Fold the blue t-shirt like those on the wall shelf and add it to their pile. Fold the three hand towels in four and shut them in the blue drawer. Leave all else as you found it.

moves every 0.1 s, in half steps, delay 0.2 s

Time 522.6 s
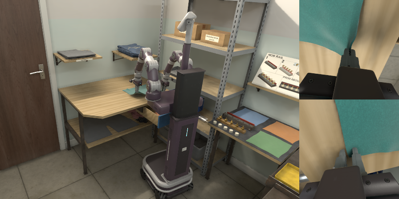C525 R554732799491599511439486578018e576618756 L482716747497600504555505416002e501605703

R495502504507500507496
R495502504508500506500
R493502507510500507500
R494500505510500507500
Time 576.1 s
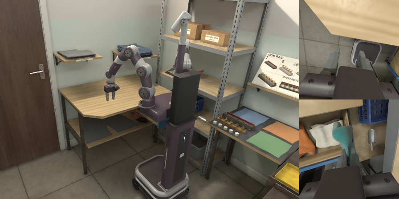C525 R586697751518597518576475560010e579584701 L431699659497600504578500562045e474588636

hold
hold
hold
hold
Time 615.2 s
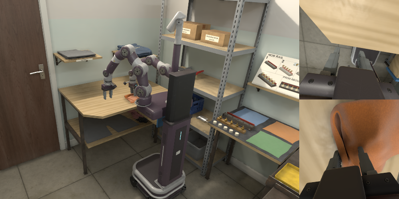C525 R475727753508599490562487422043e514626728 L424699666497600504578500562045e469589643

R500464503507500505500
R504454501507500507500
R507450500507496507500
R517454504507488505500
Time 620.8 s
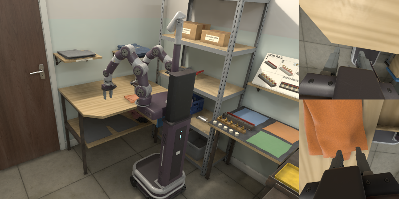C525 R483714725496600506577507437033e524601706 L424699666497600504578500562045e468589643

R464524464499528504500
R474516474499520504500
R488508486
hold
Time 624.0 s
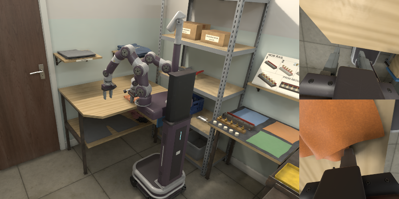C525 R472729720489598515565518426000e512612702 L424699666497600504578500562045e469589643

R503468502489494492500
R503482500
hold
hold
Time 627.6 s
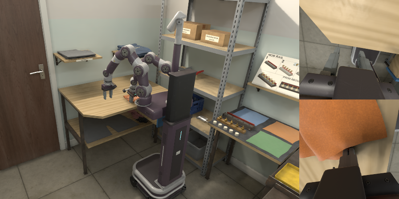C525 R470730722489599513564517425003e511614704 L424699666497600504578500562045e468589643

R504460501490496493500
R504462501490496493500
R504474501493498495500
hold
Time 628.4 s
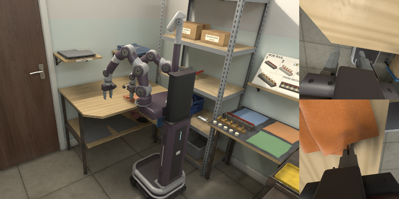C525 R471722722495600506567507426003e514610706 L424699666497600504578500562045e469589643

R516460512501472498500 L500502503499506502500
R521452515501466498500 L502502504499508502495
R522448518502462497500 L502502504502508501500
R523450516502462497500 L502502504502508501500
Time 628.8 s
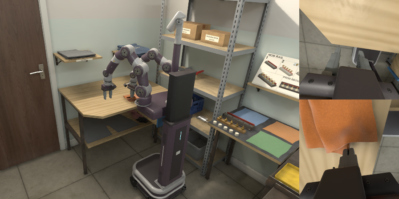C525 R474715725495600506580507440003e519604706 L424699667497600504581500559038e468589644

R524454517502462497500 L503502507499510502500
R525460520502462497500 L504502508499512502500
R526466521502462497500 L506502512499516502500
R528470523502462497500 L508502513500518500500
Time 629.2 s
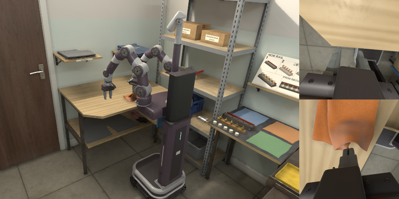C525 R478705728495600506593507464003e525598706 L424700668497600504585501553038e468590645

R528472523504462498500 L510502514500518500500
R529472521504462498500 L510502514499518502500
R529472521504462498500 L510504514500518503500
R530474524504462498500 L510504514502520501500
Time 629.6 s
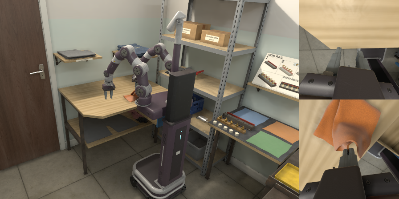C525 R484699734495600507600506495003e531594707 L426701671497600504592502539038e468590646

R530474524504462498500 L511502513500520500500
R530474524503462500500 L510502514499520502500
R531478522504462498500 L513504517499520502500
R533482523504462498500 L516504519499520502500
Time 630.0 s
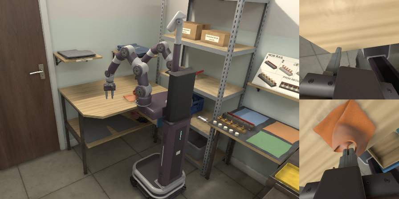C525 R489694738493599508598505519003e537590708 L427702674497600504596502527038e468591648

R533486526504462498500 L519504521500522503500
R533490526503462495500 L523504523502522501500
R535490527503462495500 L524504525502524501500
R535490527504462498500 L524506525500524503500
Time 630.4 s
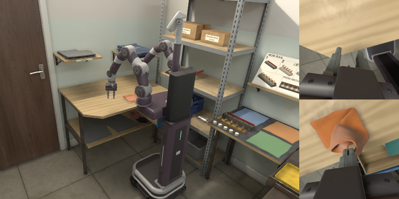C525 R496691744493599508589503546003e542588709 L431703679496600504599503512038e469591651

R535492527504462498500 L524506525500524503500
R534492524505462496500 L523504526500524500500
R533492526505462496500 L523504526500524500500
R533494526505462496500 L523506526500524503500
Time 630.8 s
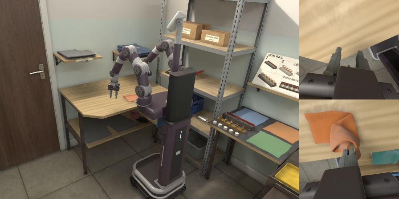C525 R503690749492599509573500568003e546587710 L435705684496600505600504494038e470592654

R533500526502464497500 L526508526500522503500
R533504523502462497500 L527508527502522501500
R533508523503462495500 L529508528502524501500
R530512524503462495500 L531508529499524502500
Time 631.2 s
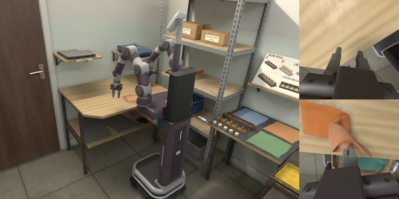C525 R510690756492599509549496587003e549586713 L441707691495600506597506475038e472593657

R531516522502462497500 L531510529499524502500
R531518522502462497500 L531510532500524503500
R531518522503462495500 L531510532502524501500
R530518524503462495500 L531510529502522501500
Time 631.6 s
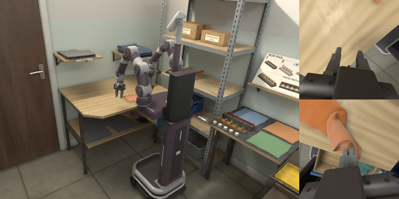C525 R515693760492599508526494596003e551587716 L446709697495600505592507460038e474594662

R530518524503462495500 L531510529502522501500
R531518522502462497500 L532510530500524503500
R531522522502462497500 L534510532499522502500
R529526521502462497500 L534512532500520500500
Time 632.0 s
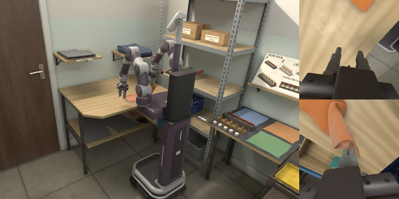C525 R522698765493599508499492600003e552590721 L452712704494600507583509445038e477596666

R528530520503462495500 L534512534500520500500
R526532519503462495500 L536512533500520500500
R527536517501462496500 L537512534500518500500
R526536519501462496500 L537514534502516501500
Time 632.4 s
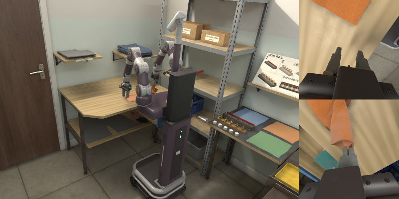C525 R527704770494600507471491595003e552593727 L459714711495600506574508434038e480599672

R526536519501462496500 L537514534500518503500
R524534517502464497500 L536512533499518502500
R521528512502470497500 L529510525500514500500
R514520508501478498500 L520506517501510498500
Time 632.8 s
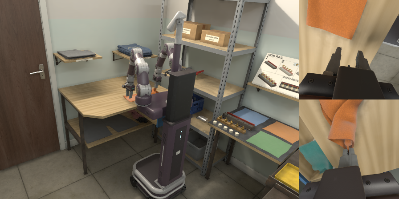C525 R533712774495600505446493584003e552598734 L467718719494600506565509425038e484602677

R508508503 L510502507
hold
R500498497501500498500
hold
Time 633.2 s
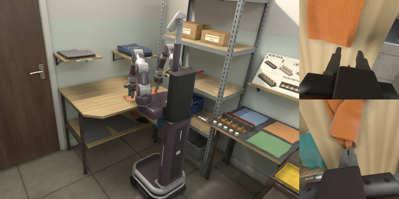C525 R535715776495600505438493578003e553600736 L469719721495600507562509422038e485604679

hold
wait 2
R500496497 L500498497
R500496497500498500500 L498498496
hold
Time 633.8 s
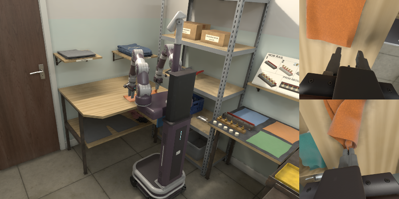C525 R535715776496600505438493578003e553600736 L469719721495600507562509422038e485604679

R500498497
hold
hold
L501512498503500502497
L503524500505500503500
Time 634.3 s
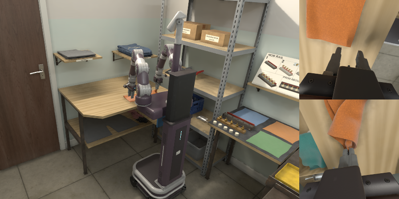C525 R534715776496600505438493578003e552600736 L469719721495600507562509422038e485604679

L504530501505500503500
L506528502507500505500
L506530499507500505500
L503528500505500503500
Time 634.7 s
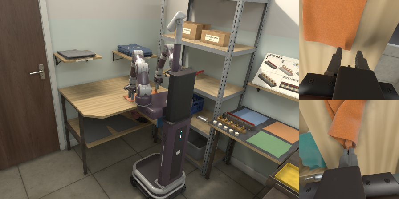C525 R534715776496600505438493578003e552600736 L470725721492599510562513422035e485607681

L503526500503500502500
L501524498502500501497
L500520500502500501500
L497512500503500502493
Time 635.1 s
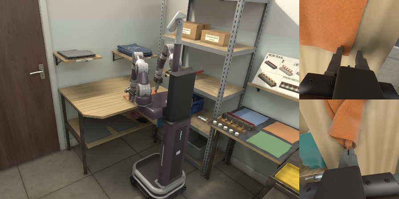C525 R534715776496600505438493578003e552600736 L471731722490599512561515423035e485611684

L498504499503500502500
L497502500503500502496
L496502502503500502500
L496502502503500502496
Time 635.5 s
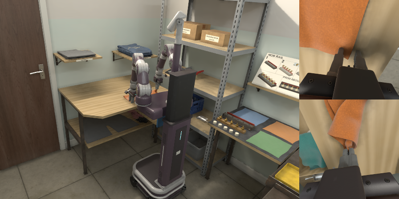C525 R535715776496600505438493578003e553600736 L470732722489598514561518423024e485613684

L495502504503500502500
L496502502503500502495
L495502504505500503500
L496502502503500502497
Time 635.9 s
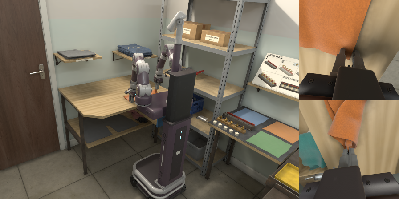C525 R534715776496600505438493578003e552600736 L470732723487598516561520423016e486613683

L495502504503500502500
L496502502503500502497
L496502502
L497500500500500503497
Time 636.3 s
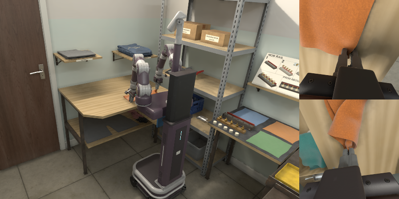C525 R534715776496600505438493578003e552600736 L469732724486597518561523424009e486614682

L497502500
L497502500
L496502499500500500500
L496502499
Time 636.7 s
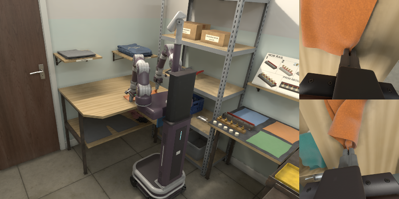C525 R534715776496600505438493578003e552600736 L469732724484597519560524424004e487614681

hold
L498498499
L498490499497500498500
L500480500492500494495
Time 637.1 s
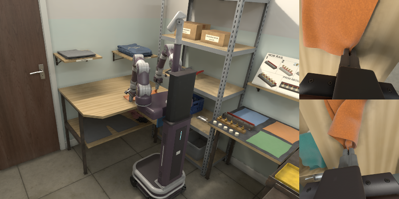C525 R534715776496600505438493578003e552600736 L468732724485597519560524424004e486614681

L500470500489500492500
L501462498487500491500
L503458500487500488500
L503462500487500488500
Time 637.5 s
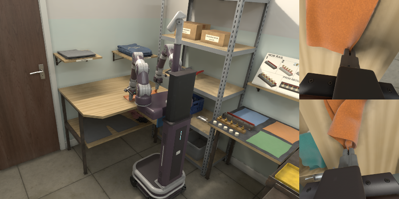C525 R534715776496600505438493578003e552600736 L468726725489599512561516423002e485609683

L503474500491500491500
hold
hold
hold
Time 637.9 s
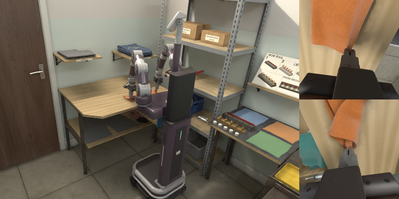C525 R534715776496600505438493578003e553600736 L469721725495600506562508422002e484606683

R498488499 L496484495
R497476498 L491468491
R495464497502500501500 L488452486
R495456497 L486442482500500503500
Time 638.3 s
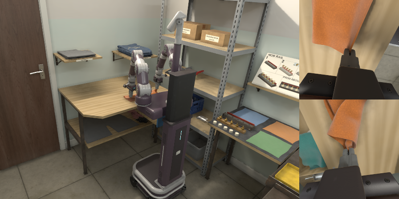C525 R534713776496600505438493578003e553599735 L468718725495600506562508422002e484604681

R493450495502500501500 L484434481
R491448491502500501500 L484434478502500501500
R490444480503500502500 L484434471502500501500
R488440469503500502500 L482432463502500501500
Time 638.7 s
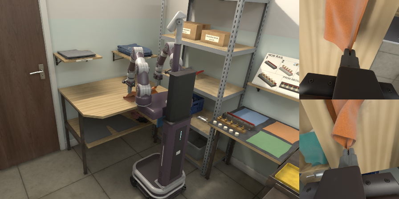C525 R533703775495600507438491578003e555593729 L465705721494600508562510422002e485596672

R486434461503500502500 L483430456502500504500
R485432455503498502500 L482432450502500504500
R484430450504498505500 L483432448504500505500
R486432448504500505500 L484432447505500503500
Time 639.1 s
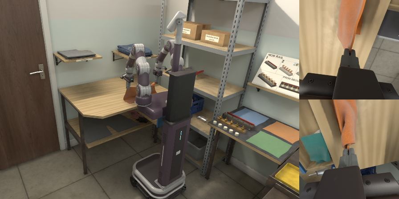C525 R530690768493599510438487578003e558586717 L461691713492599510561513422002e487587659

R491436444504500505500 L487436442505500503500
R494440439504500505500 L492440435502500504500
R498442434504500505500 L496444433504500505500
R498444430505500503500 L500446431504500505500e540480420
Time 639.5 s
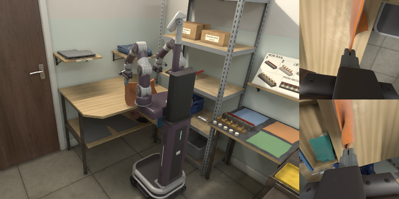C525 R528677757489598514439482577003e565579701 L459678701489598514561518423002e492581643

R501450430505498503500 L501450430504500505500
R502456428504498505500 L502454428504500505500
R508468427502500504500 L506468426
R515482424 L510482424
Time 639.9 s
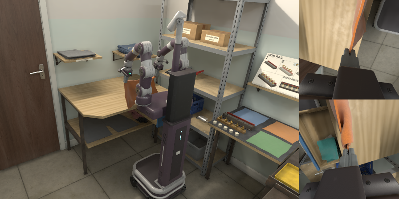C525 R528666742486597518439477576003e575577686 L459667687486597518560523424002e502578626

R518498427 L514498426
R517510436497498498500 L513512433
R512522452495498497500 L509524450496500499500
R507530473494500498500 L504530471494500498500
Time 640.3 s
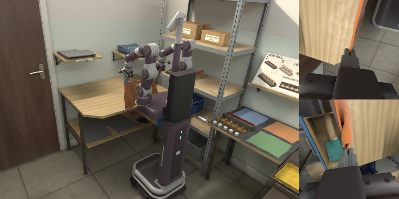C525 R531665727486597519440477576003e586578676 L462666672486597519560524424002e512579615

R499534494494500498500 L494534491493500495500
R494536508495500497500 L489536505495500497500
R488534516 L484534516497498498500
R486530520498500499500 L484530518
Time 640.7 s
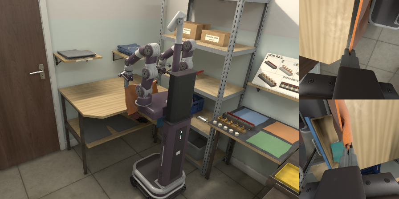C525 R531673725488598514439482577003e583578679 L461674669488598515561519423002e509578619

R487522518 L487522518500500500500
R491514513500500500500 L491514513
R497506505 L495506507500500500500
hold
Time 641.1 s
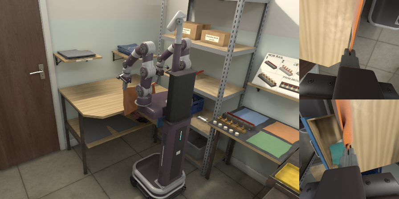C525 R529677728489599513439483577003e576577685 L459678672489598514561518423002e503577625

L501498498
hold
hold
hold
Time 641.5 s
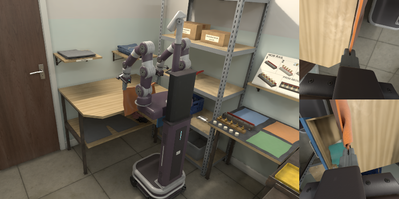C525 R529677728489598513439483577003e576577685 L459678672489598514561518423002e502577626

R500500503 L499498502
hold
hold
hold
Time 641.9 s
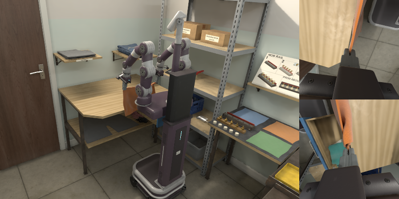C525 R529678728489598513439483577003e575577685 L458678672489598514561518423002e502577626

L500500500
hold
hold
hold
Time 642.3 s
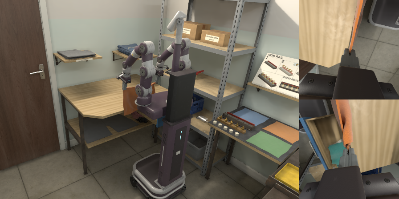C525 R529678728489598513439483577003e575577685 L458679672489598514561518423002e502577626

hold
hold
hold
hold
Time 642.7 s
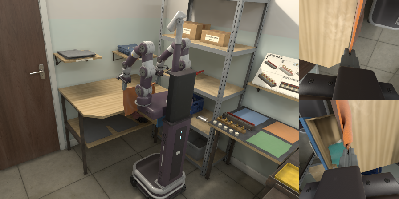C525 R529678728489598513439483577003e575577685 L458679672489598514561518423002e502577626

hold
hold
hold
hold
